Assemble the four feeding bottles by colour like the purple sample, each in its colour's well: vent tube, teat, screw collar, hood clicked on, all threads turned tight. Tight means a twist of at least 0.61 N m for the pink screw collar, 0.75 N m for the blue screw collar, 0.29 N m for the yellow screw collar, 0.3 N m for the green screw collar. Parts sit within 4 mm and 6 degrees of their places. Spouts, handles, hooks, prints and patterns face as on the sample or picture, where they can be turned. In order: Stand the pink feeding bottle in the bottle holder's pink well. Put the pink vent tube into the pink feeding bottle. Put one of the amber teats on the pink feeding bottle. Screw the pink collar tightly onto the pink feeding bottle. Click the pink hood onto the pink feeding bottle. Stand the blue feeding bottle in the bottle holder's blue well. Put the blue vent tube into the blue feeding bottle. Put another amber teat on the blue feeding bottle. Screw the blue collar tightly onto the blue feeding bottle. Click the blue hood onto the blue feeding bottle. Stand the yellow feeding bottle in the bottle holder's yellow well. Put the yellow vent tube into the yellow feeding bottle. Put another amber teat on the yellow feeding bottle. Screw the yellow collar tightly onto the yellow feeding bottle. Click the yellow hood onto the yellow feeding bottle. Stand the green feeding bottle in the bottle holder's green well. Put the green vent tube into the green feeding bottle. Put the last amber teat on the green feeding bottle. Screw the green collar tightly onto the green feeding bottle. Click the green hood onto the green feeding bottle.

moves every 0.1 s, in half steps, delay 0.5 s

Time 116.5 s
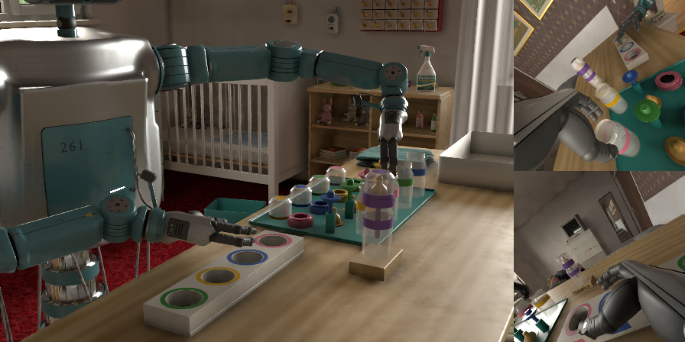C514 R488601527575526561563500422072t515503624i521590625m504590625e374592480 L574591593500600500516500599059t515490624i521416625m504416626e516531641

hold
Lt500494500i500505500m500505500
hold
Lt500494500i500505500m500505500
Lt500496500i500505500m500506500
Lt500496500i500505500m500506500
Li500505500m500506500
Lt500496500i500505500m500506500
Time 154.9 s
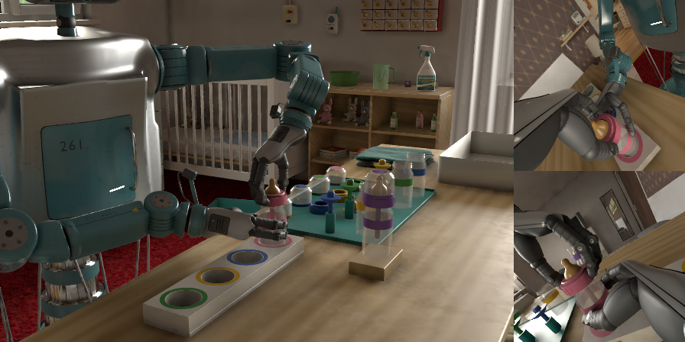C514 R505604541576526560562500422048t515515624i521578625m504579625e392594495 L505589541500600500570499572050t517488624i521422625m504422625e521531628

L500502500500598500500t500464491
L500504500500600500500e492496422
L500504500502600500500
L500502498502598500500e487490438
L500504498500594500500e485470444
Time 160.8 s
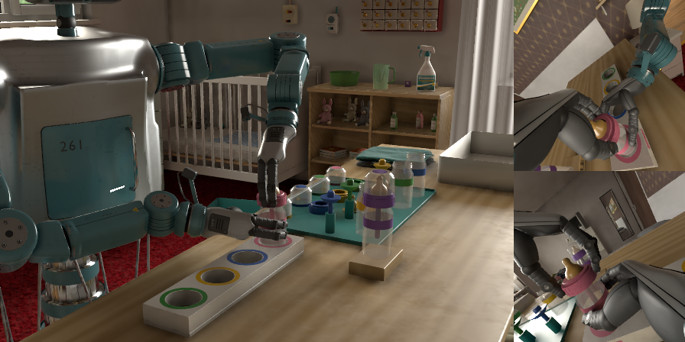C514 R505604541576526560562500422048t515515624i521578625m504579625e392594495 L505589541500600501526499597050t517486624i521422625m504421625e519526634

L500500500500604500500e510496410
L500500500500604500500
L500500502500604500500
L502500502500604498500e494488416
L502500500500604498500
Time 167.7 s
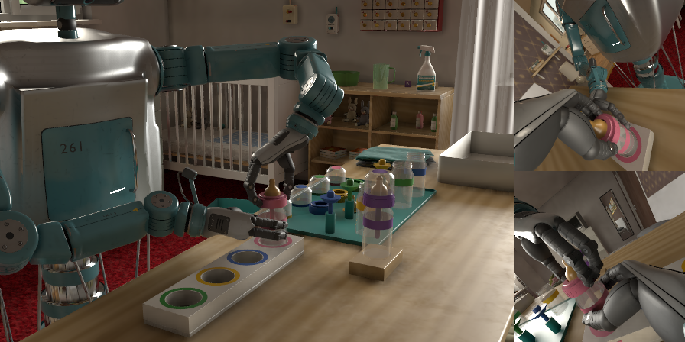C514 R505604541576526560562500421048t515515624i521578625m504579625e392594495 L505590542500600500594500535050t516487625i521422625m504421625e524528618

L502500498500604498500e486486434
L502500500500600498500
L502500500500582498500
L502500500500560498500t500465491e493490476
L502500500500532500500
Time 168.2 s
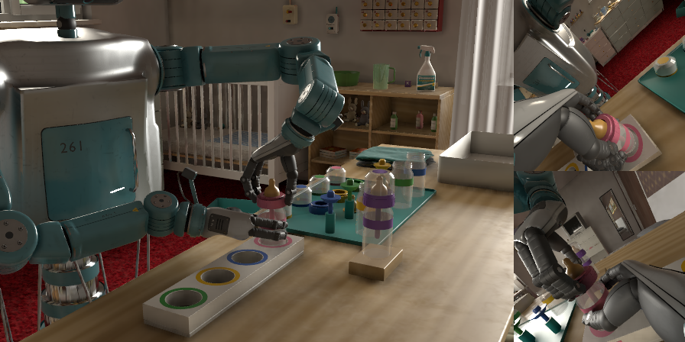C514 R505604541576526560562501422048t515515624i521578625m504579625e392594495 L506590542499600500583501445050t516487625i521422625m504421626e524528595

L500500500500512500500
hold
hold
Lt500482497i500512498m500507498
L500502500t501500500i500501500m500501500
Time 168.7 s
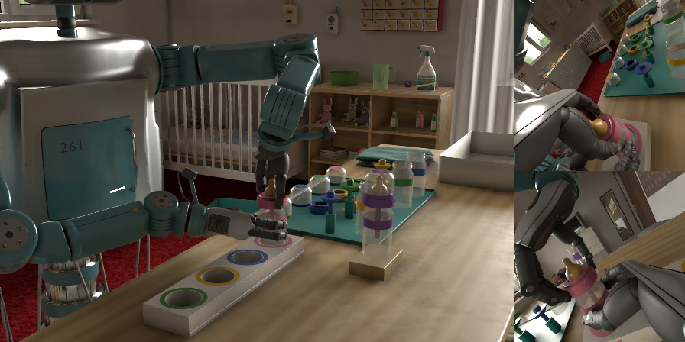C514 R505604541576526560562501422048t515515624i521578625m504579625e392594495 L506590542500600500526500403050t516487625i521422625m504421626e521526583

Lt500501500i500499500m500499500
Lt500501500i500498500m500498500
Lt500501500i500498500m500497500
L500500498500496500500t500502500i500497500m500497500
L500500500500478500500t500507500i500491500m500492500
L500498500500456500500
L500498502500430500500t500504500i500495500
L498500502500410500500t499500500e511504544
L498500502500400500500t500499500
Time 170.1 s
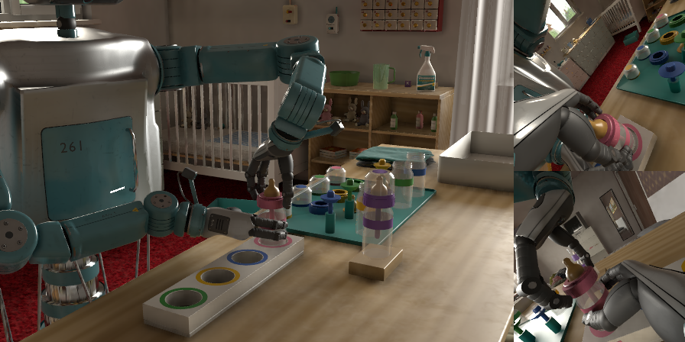C514 R505604541576526560562501422048t515515624i521578625m504579625e392594495 L506590542500600500566500425070t515496625i521411625m504411626e522527588

L498500500500398500500
L498500500500398500500
L500500498500402500500e482496578
L500498498498406500500
L498500498498412502500
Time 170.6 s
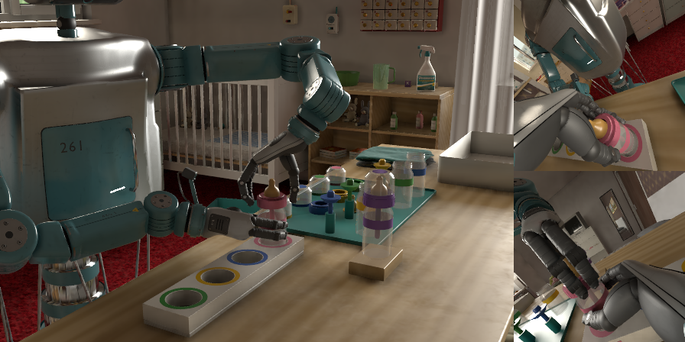C514 R505604541576526560562501422048t515515624i521578625m504579625e392594495 L505590542500600500600500509069t515495624i521411625m504411626e524527608

L498500498498418502500
L500500498500424500500
L500498498500434500500
L502498498500448500500
L502500498500472500500
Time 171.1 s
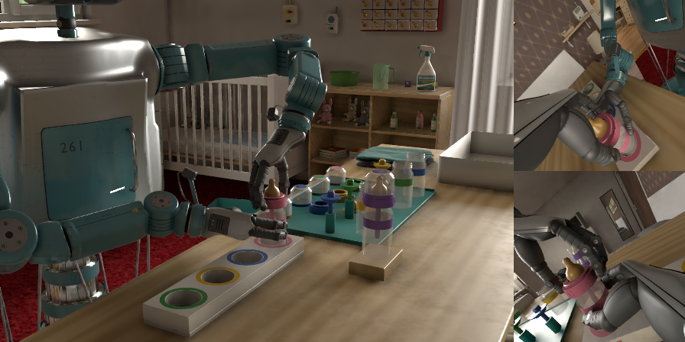C514 R505604541576526560562500422048t515516624i521578625m504579625e392594495 L505590541501600501554499584069t515495624i521411626m504411626e520527630

hold
hold
Lt500499500i500501500m500501500
Lt500495500i500505500m500505500
hold
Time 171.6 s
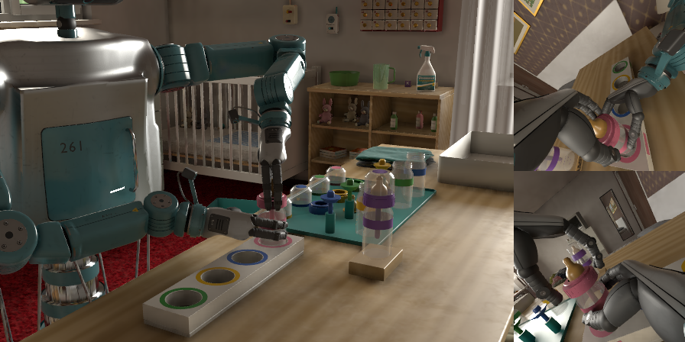C514 R505604541576526560562500422048t515516624i521578625m504579625e392594495 L505590541500600501493499600069t515495624i521411626m504411626e518528635

Li500505500m500505500
Lt500496500i500505500m500505500
Lt500496500i500505500m500505500
Lt500496500i500505500m500505500
Lt500501500i500501500m500506500
Lt500492499i500505499m500503499
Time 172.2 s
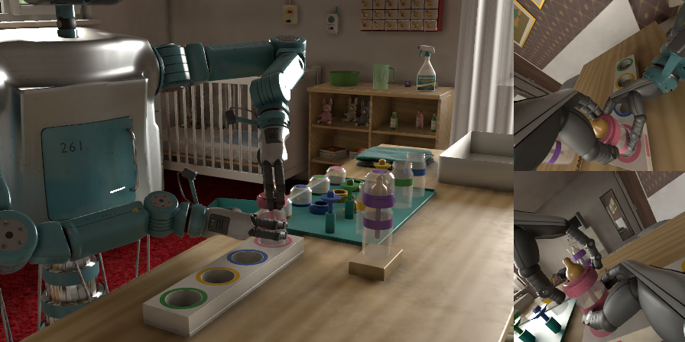C514 R505604541576526560562500422048t515516624i521578625m504579625e392594495 L505590541500600501490499599061t515491625i521416625m504415626e519528635

Lt501478497i499513498m501506498
Lt502465493i499521496m501510497
L500500502500514500500t502465492i499521496m501511497
L498500502500534500500t503464491i499524495m500514497
L500500502500556500500
L500500500500570502500
L500500500500580500500t502465491
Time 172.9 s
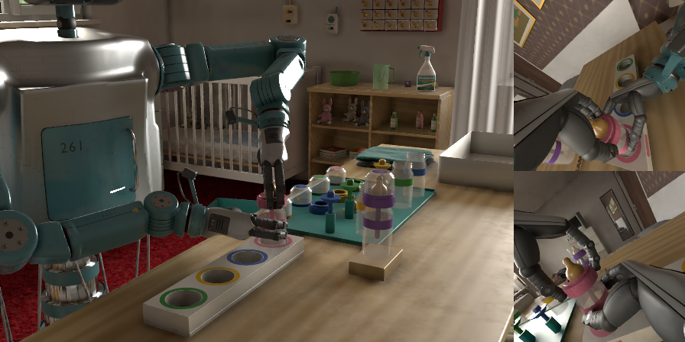C514 R505604541576526560562500422048t515515624i521578625m504579625e392594495 L505590541500600501490499599052t515488624i521421625m504421625e519528635

L500500502500590500500e515510460
L498500502500598500500
L498500502500604502500
L498500502500604502500
L500500500498604500500e514498410
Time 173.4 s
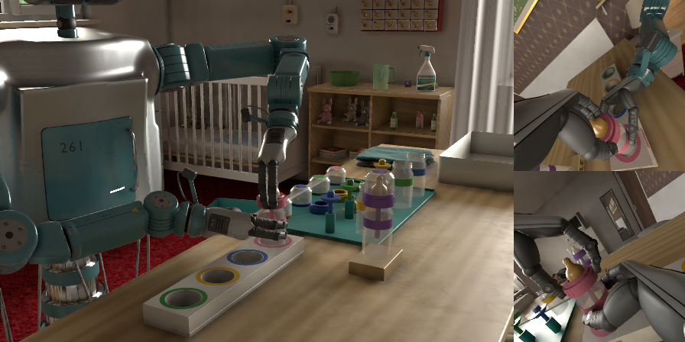C514 R505604541576526560562500422048t515515624i521578625m504579625e392594495 L505590541500600501525499597050t516487624i520421625m503422625e519528634

L500500502498600500500
R500500500500498500500 L500500502500582500500t497464491i501524495m502512497
L500500504502560500500t492464491
Ri499471492m501484496 L500500504502534498500t488464491m503510497
Lt486465490
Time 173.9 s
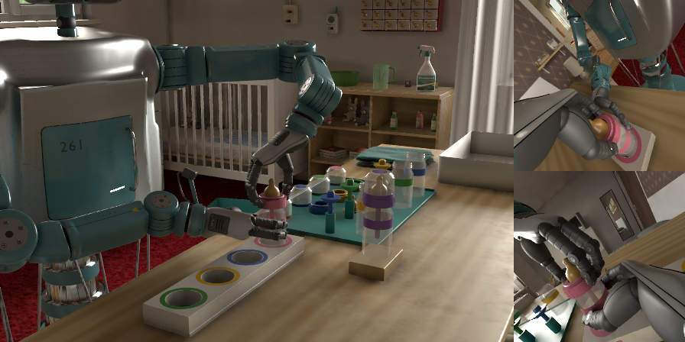C514 R505604541576526560562500421048t515515624i521577625m504579625e392594495 L505590542500600501591500542050t517487625i520421625m503422625e524530618

Lt484465490
hold
L500500504500510498500t483465490
L500500506500528498500t482465490
L498500506502542498500e497490468
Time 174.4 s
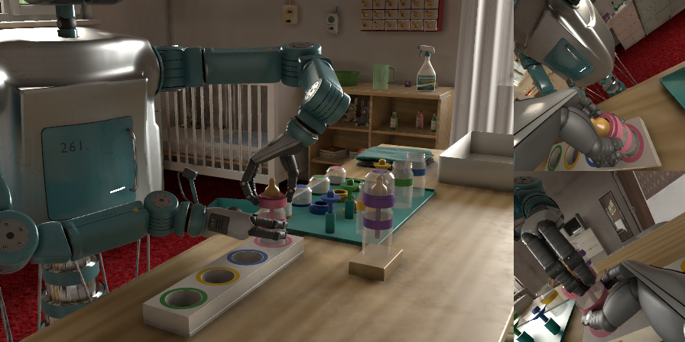C514 R505604541577526559561500421048t516514624i520577625m504578625e392595496 L505590541499600500599501483048t526486624i520421625m502424625e525530602

L500500504502532498500t481465490
Rt501547482m500486497 L500500502
R500500500
Lt482465489m503513496
Lt493475495i501516497m502509498
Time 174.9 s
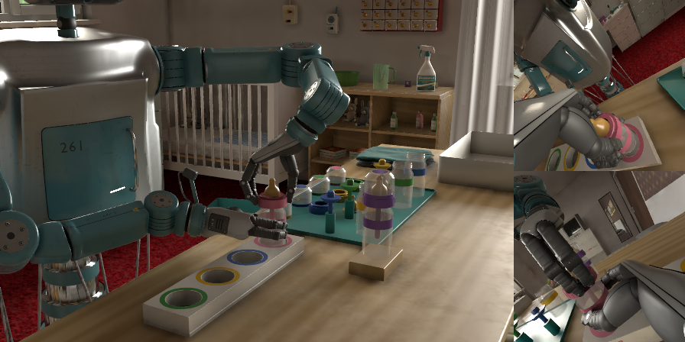C514 R505604541577526558560500420048t516514624i520577625m505578625e392595496 L505590541499600499597500476049t524486624i520421625m502424625e524531601

L500502502t496493499i501505499m501503499
Lt500501500i500499500m500499500
L500502502t498502500i500499500
L500498500t498502500i500498500m500498500
L502486500500504500500t498502500i500497500m500498500
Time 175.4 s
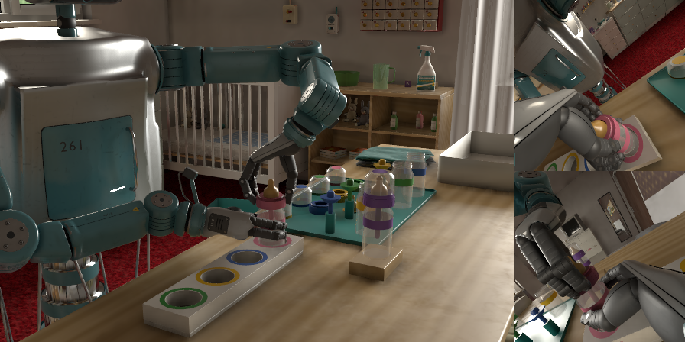C514 R505604541577526558560500420048t517514624i519576625m504577624e392595497 L505590542500600500594500466049t521486625i520422625m502423625e524529598

Rt501546483i501470492m500484497 L502470502t497506500i500494500m500494500
L504448510500498500500t495509500i500490501m501488500
L507438522500492500500t495507500i501493500m502491500
Rm500483495 L517446538500480500500t496503500m502495500
L521464552500470500500t497500500m501500500
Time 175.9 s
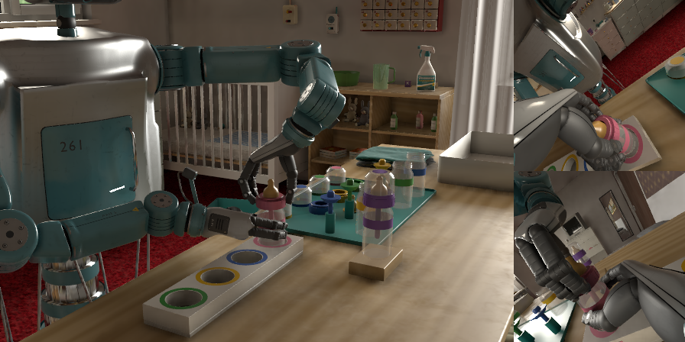C514 R505604541576526560562500421047t515516624i519577625m504578625e392594496 L505590542500600500593500464053t523489624i520420625m502421625e524529598

L521482554500464500500
L521494550500462500500e490496580
L521500548502462500500e488502572
L519502548502462500500e484508572
L519506548500462500500
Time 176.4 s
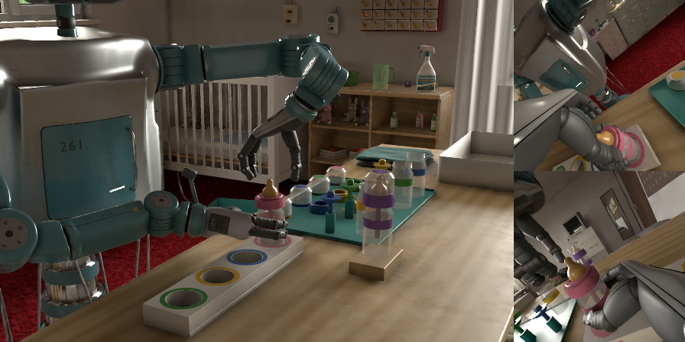C514 R505603541575526561562501422047t514516624i521577625m504579626e392594495 L507578547500600500595500469071t517497625i521411625m504410626e524525605

L519508548500462500500
L519512548500460500500
L519510548500462500500
L519510548500462500500
L519510548500462500500
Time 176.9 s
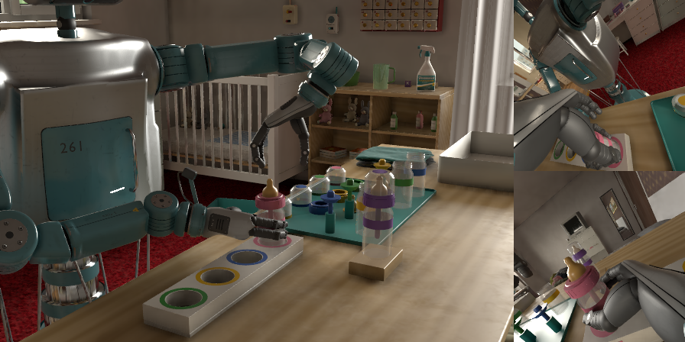C514 R505604541575526560562501422047t514516624i521577625m505579626e392594495 L512576561500600501600500503071t516496625i521411625m504410626e522526625

L521510548500462500500
L521510548500462500500
L519512548500462500500
L519512548500462500500
L519510548500462500500
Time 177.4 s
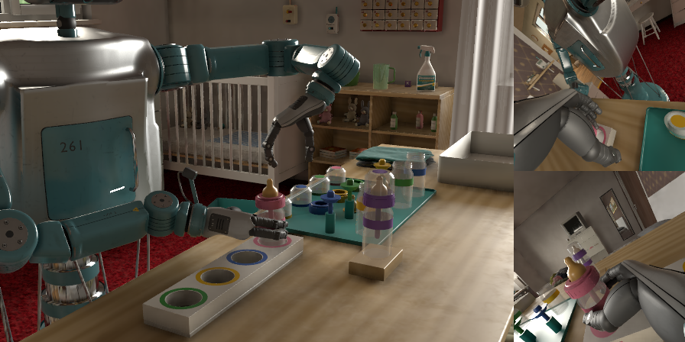C514 R505603541575526560562501422047t514516624i521577625m505579626e392594495 L517578574500600500592500538071t516496625i521411625m504410626e514530644

L519510548502462500500e455516541
L519510548502462500500e455516539
Rt504545483 L519510548500462500500e453516537
L519510548500462500500e455514533
L519512548500462500500
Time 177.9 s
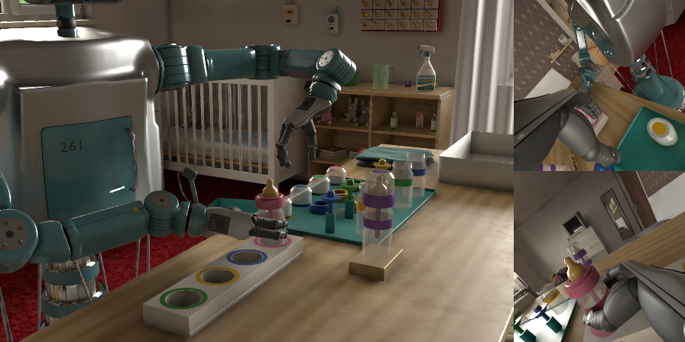C514 R505603541575526560562501422047t514516624i521577625m505579626e392594495 L523581587500600500573500568071t516496625i521411625m504410626e503534658

L521512546500462500500
L521510548500460500500
L519510548500460500500
L519510548500462500500
L519510548502462498500
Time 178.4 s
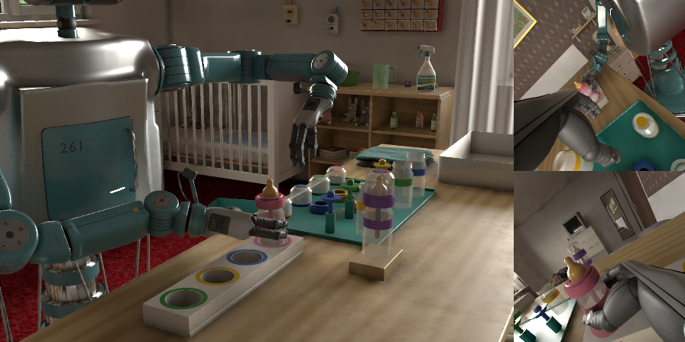C514 R505603541575526560562500422047t514516624i521577625m505579626e392594495 L528584600500600500545500589071t516496625i521411625m504410626e491538668

L519510548502462498500e460512515
L519510548500462500500
L519512548500462500500
L519512548500462500500
L519510548500462500500
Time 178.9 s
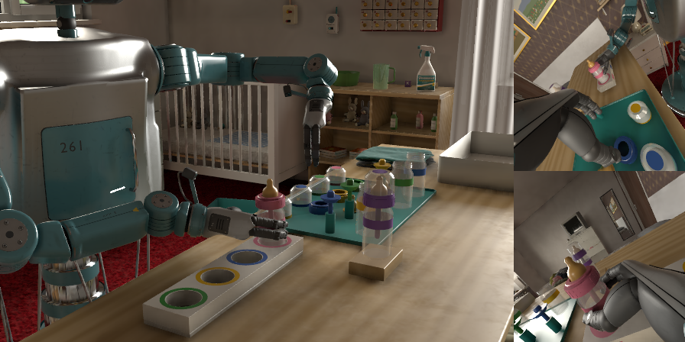C514 R505604541575526560562500422047t514516624i521577625m505579626e392594495 L533587613500600500510500599071t516496625i521411625m504410626e480539674

L519510548500462500500
L519510548500462500500
L519510548502462500500
L519510548502462498500
L519510548500462498500
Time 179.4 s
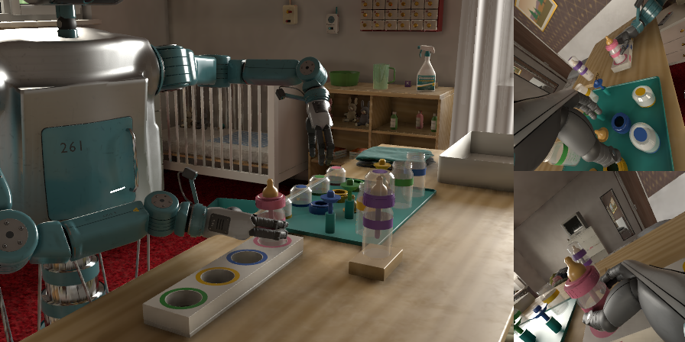C514 R505604541575526560562500422047t514516624i521577625m505579626e392594495 L538590626500600500475500597071t516496625i521411625m504410626e470541677

L519512548500462500500e482500504
L521512546500462500500e488504502
L521510546500460500500
L519510548500460500500
L517510548502462498500
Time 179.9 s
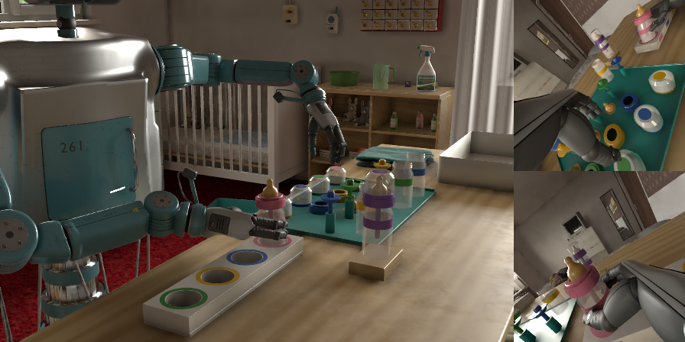C514 R505604541575526560562500422047t514516624i521577625m505579626e392594495 L543592639500600500443500582071t516496625i521411625m504410626e464540679

L519512548502462498500
L519514548500462500500
L521516550500462500500
L521516552500464500500
L519518550502472500500
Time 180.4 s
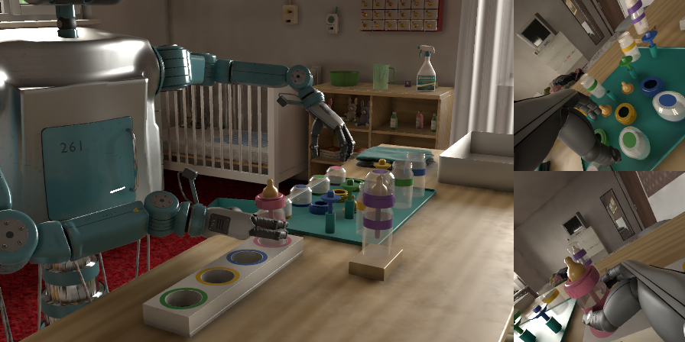C514 R505604541575526560562500422047t514516624i521577625m505579626e392594495 L548595652500600500418500557071t516496625i521411625m504410626e460540680

L517520546502480500500
L513520530500488500500
L508516516
L502510506
hold
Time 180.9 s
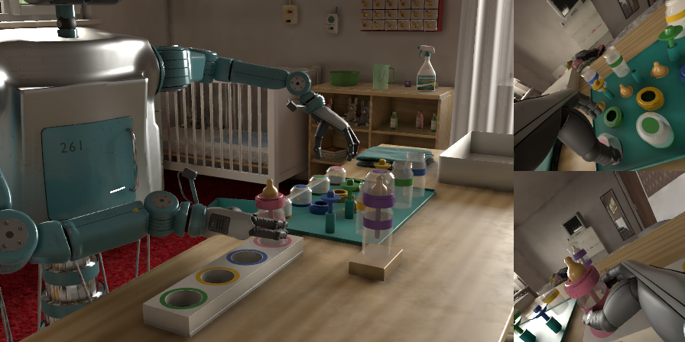C514 R505604541575526560562500422047t514516624i521577625m505579626e392594495 L554599665500600500403500525071t516496625i521411625m504410626e461537680

hold
hold
hold
Rt505545483m500482495 L502514500
L502530500e502516498
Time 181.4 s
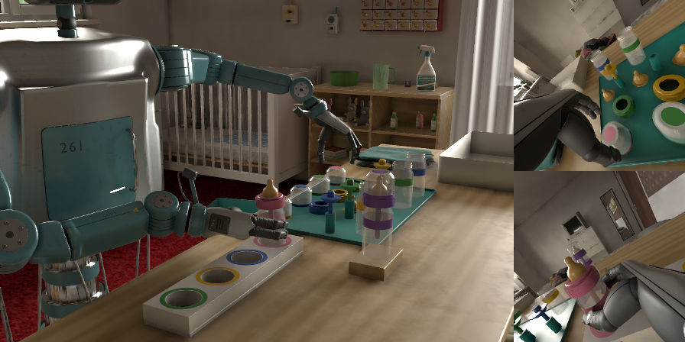C514 R505604541575526560562500422047t514516624i521577625m505579626e392594495 L556603673500600500401500516071t516496625i521411625m504410626e463538679

L502536498e504522496
Re500502498 L500534500
L500528498
L500518500
L498512502
hold
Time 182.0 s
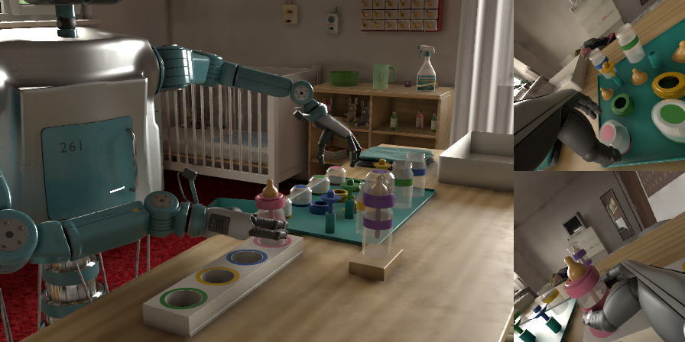C514 R505604541575526560562500422047t515516624i521577625m505579626e392594495 L557607673500600500401500516071t516496625i521411625m504410626e464540679

hold
L500500500
hold
hold
Rt503540486i499474493m499484495 Lt500496500i500506500m500505500
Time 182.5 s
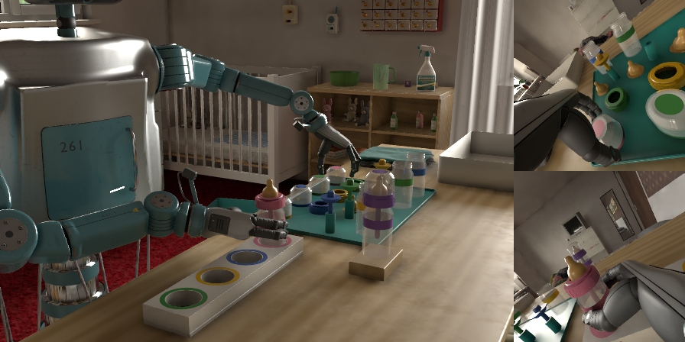C514 R505604541575526560562500422047t516516624i521577625m505579626e392594495 L556613673500600500401500516071t516496625i521411625m504410626e465543679

Rt502537489i500476494m499486496
Rt501534490i500478495m499487496 Lt500496500m500505500
Rt501532492i500479496m500487497 Lt499496500i500505500m500505500
Rt501531492i499481496m500488497 Lt499496500i500505500m500505500
Rt501530492 Lt500496500i500505500m500505500
Rt501529493i500482496 Lt500496500i500505500m500506500
Rt501528493m500489497 Lt500496500i500505500m500506500
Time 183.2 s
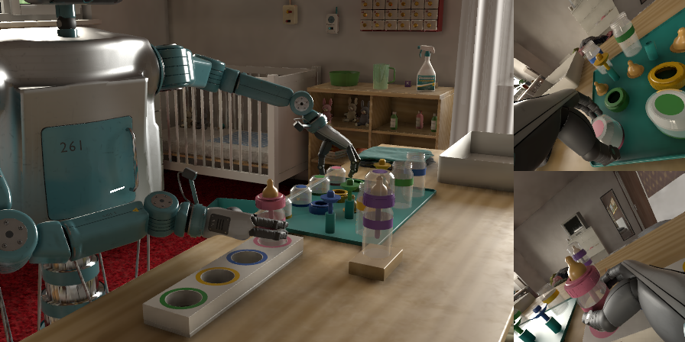C514 R505604541575526560562500422047t515516624i521577625m504579626e392594495 L557613673500600500401500516063t516493625i521416625m504414626e465543679

Ri500482497 Lt500501500i501500500m500506500
Lt500495500i500502500m500501499
Lt501484498i500508499m500504498
Lt502473495i499515497m500506497
Rt501527494i500483497 L500494498t502473495i499516497m500509498
